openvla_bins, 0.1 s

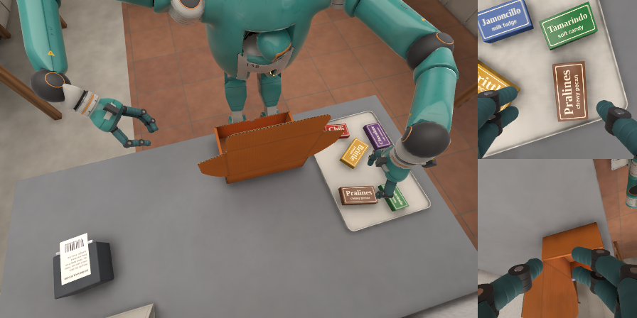R -263 -70 649, 66 40 64, 16 -90 40, 29, tips 0 -24 145, 12 23 146, -12 23 147. L 406 56 655, 15 40 90, -11 92 -39, 82, tips 0 50 146, 12 -49 147, -12 -49 147. Base. Camera 753, -1 -40 -92

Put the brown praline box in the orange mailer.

128 128 128 128 128 128 61 128 128 128 128 128 128 128 128 128 127 135 128 129 124 117 167 128 128 128 128 128 128 128 128 128 128 128 128
